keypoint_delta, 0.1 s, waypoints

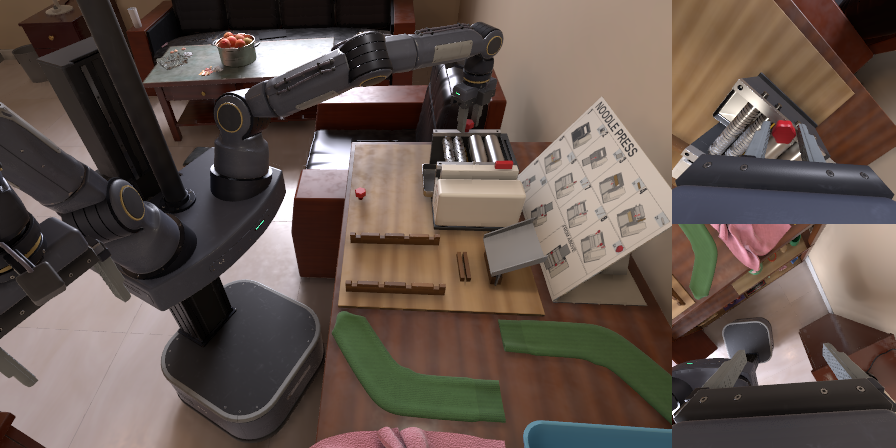R -316 392 256, 0 100 0, -52 0 -86, 110. L 322 618 1010, 0 100 0, 84 0 54, 38. Base. Camera 786, -4 69 72, 100 6 0

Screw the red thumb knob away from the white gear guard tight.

R499500500501500499501501499 L500500500472500497526500503 B500500500
